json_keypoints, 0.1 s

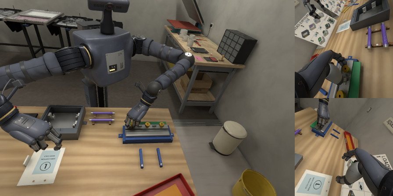R 326 -463 200, 0 0 -100, 80 60 1, 62, tips 15 8 125, 24 86 125, 6 86 125, -10 40 66, -22 39 60. L 381 -95 70, 0 1 -100, 7 100 1, 34, tips 15 -23 124, 24 -72 125, 7 -71 125, -10 -41 66, -21 -40 59. Base. Camera 733 -495 670, -46 64 -61, 74 66 13
{"right": {"points": [325.9, -463.6, 320.0, 293.5, -488.1, 199.8, 359.3, -438.3, 200.2], "thumb": [15.2, 8.2, 124.6], "index": [24.2, 85.6, 125.5], "middle": [6.5, 85.8, 125.0], "ring": [-10.1, 39.9, 65.7], "little": [-21.6, 38.8, 59.7]}, "left": {"points": [380.9, -95.8, 189.6, 382.4, -68.1, 69.8, 378.8, -121.6, 69.4], "thumb": [15.2, -22.7, 124.0], "index": [23.5, -71.6, 125.3], "middle": [6.6, -71.2, 125.1], "ring": [-9.9, -40.7, 65.8], "little": [-21.1, -39.7, 59.1]}, "base": [0.0, 0.0, 0.000]}

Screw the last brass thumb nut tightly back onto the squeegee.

{"right": {"points": [326.0, -463.2, 319.9, 293.4, -487.9, 199.7, 359.4, -437.9, 200.1], "thumb": [15.2, 8.5, 124.6], "index": [24.1, 85.7, 125.5], "middle": [6.5, 86.0, 125.0], "ring": [-10.4, 40.0, 65.4], "little": [-21.3, 38.8, 59.8]}, "left": {"points": [380.2, -95.8, 189.3, 372.5, -68.8, 69.5, 386.7, -121.1, 69.1], "thumb": [15.4, -23.3, 124.0], "index": [23.5, -71.4, 125.2], "middle": [6.6, -70.4, 125.1], "little": [-20.8, -39.0, 59.6]}}
